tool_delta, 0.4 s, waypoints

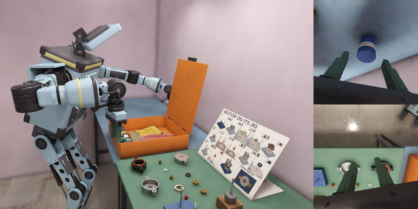R -154 397 850, 0 100 -1, -56 0 83, 36. L 183 558 1665, 33 92 -21, 54 0 84, 67. Base. Camera 642, 1 28 96, 100 -5 0

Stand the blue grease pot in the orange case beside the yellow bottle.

L500501532500499499497 B500500500
